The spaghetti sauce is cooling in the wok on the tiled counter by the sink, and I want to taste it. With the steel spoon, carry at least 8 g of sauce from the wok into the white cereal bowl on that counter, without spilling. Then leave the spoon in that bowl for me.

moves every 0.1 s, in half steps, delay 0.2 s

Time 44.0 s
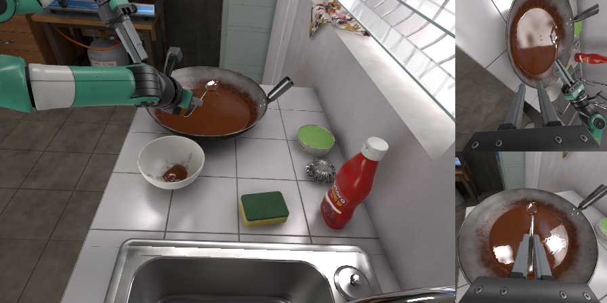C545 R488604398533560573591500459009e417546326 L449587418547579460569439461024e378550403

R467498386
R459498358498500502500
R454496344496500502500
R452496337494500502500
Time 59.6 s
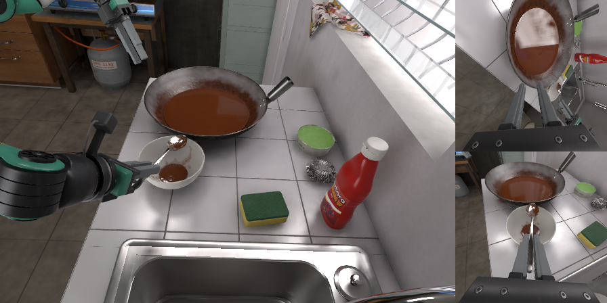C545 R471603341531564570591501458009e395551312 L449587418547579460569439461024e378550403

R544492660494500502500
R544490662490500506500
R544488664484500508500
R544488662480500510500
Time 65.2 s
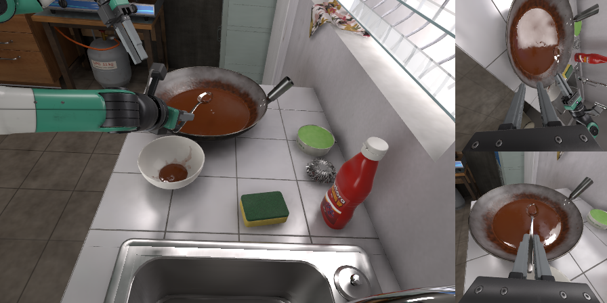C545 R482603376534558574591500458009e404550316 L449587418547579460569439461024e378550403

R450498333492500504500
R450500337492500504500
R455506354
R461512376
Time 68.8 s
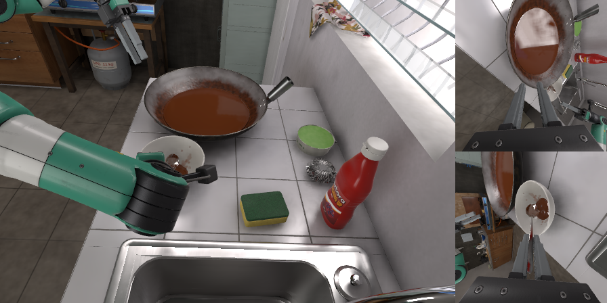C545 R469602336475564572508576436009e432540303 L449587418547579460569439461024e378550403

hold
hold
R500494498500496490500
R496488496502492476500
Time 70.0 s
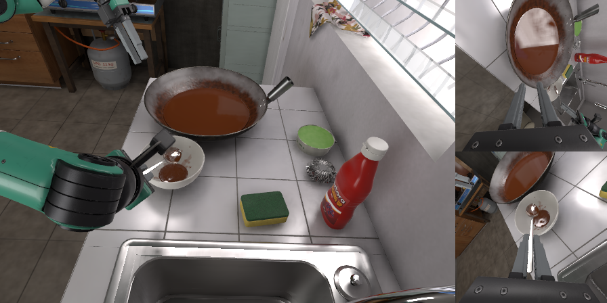C545 R468602333504570571573546450009e410549307 L449587418547579460569439461024e378550403

R506506520501488418500
R514500544499494442500
R525492582498498466500
R535488616
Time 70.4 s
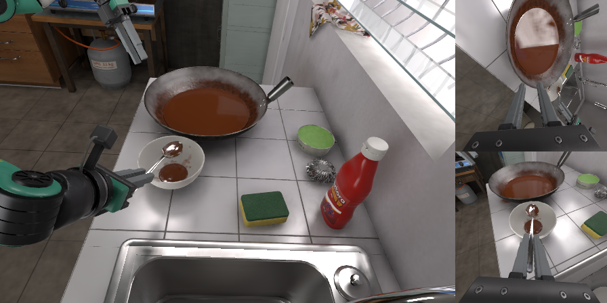C545 R468604334528562573590510458009e399551310 L448587418547579460569439461024e378550403

R541490640
R544492654500500498500
R544492658496500502500
R546488662490500506500
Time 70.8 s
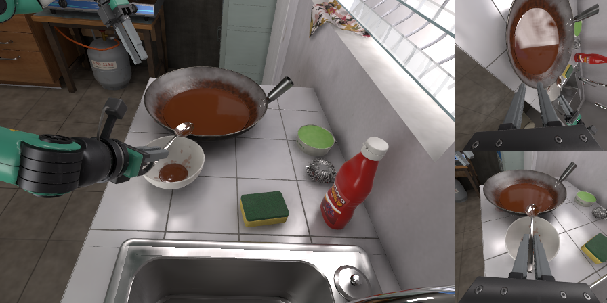C545 R474603352534560572591500458009e395551312 L449587418547579460569439461024e377550403

R546488664484500508500
R544488662480500510500
R541492646476500512500
R533496620476500512500
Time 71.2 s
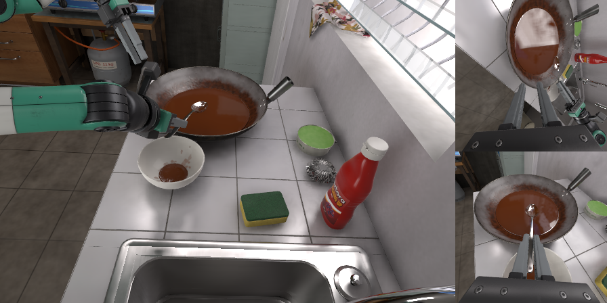C545 R481602377532566568591500458009e403550315 L449587418547579460569439461024e377550403

R523498580482500510500
hold
hold
hold
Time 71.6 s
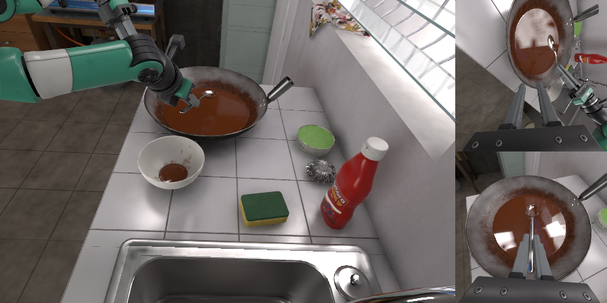C545 R486601395528575560591500458009e417546326 L449587419547579460569439461024e377550403

hold
hold
R500500500
hold
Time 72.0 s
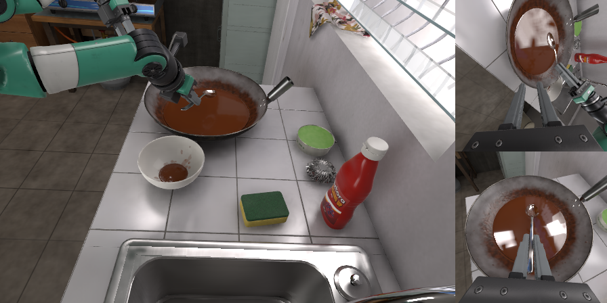C545 R486601396527576559591500458009e419545328 L449587418547579460569439461024e378550403

hold
hold
R508530516504500498500
R514562532508500496500
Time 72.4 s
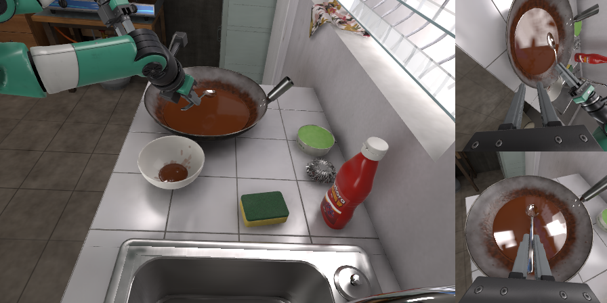C545 R486601396527576559591500458009e419545328 L449587418547579460569439461024e378550403

R516586534508498496500
R512592526508500496500
R506574510506500496500
R504550502504502496500
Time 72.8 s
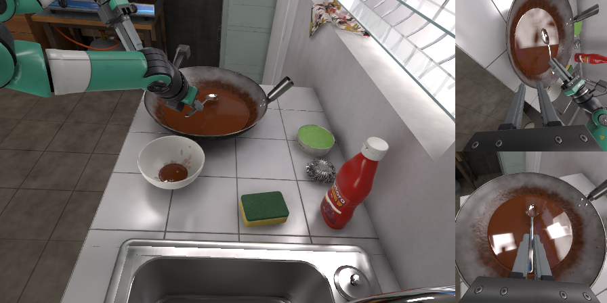C545 R488610400527573562591501459009e422543331 L449587418547579460569439461024e377550403

R502526496
R502508498502502498500
R502474500510500494500
R500438502520500490500
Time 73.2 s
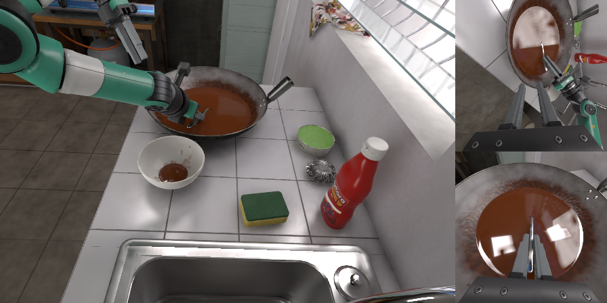C545 R489618401529571564591500459009e429538335 L449587418547579460569439461024e377550403

R498418500528500488500
R498420498530500486500
R498438500526500488500
R500460500518500490500
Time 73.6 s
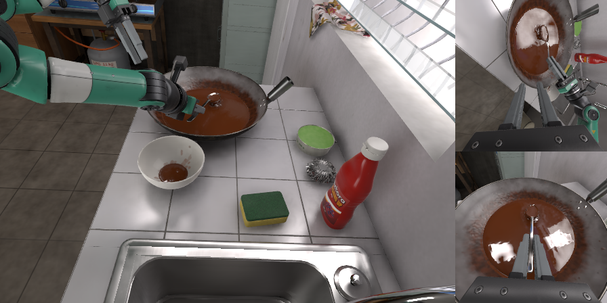C545 R489610401532563570591500458009e424542331 L449587418547579460569439461024e378550403

R500478500512500494500
R500490500
hold
hold
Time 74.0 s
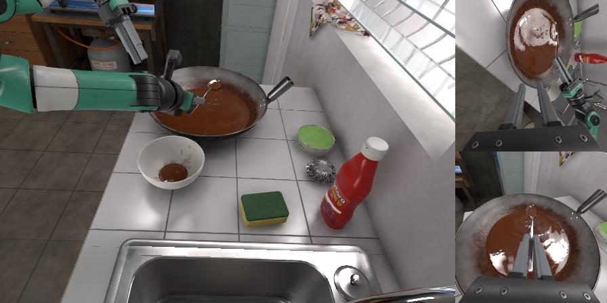C545 R489603401535554576591500458009e418545327 L449587418547579460569439461024e378550403

hold
hold
hold
hold
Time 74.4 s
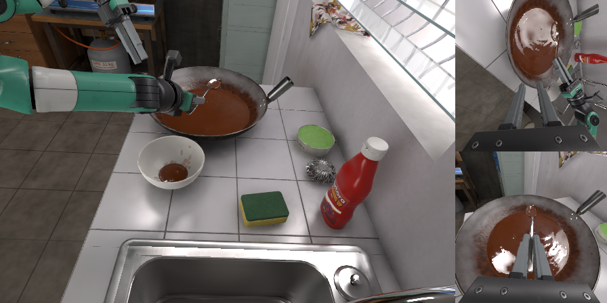C545 R489603401535553577591500458009e418545326 L449587418547579460569439461024e378550403

hold
hold
hold
hold
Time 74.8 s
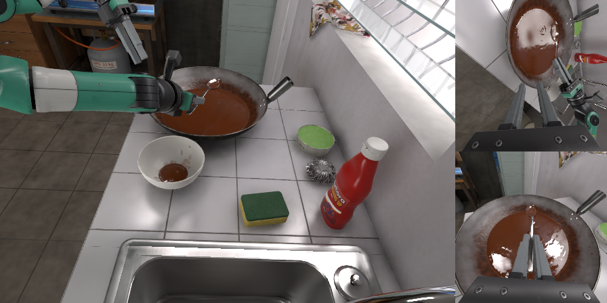C545 R489603401535554577591500458009e418545326 L449587418547579460569439461024e378550403

hold
hold
R500502500
R498502498
